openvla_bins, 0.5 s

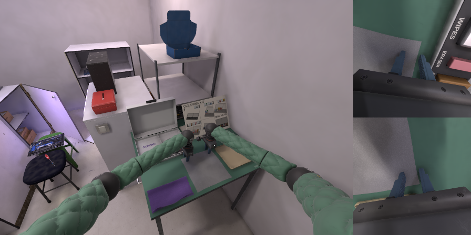R 234 247 1059, 1 81 59, -37 -54 75, 32. L 68 289 1006, 1 81 59, -37 -54 75, 32. Base. Head -10 37. Camera 854, 0 -79 -61

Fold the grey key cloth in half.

129 129 126 127 128 128 56 128 129 126 128 128 128 56 128 128 128 128 128
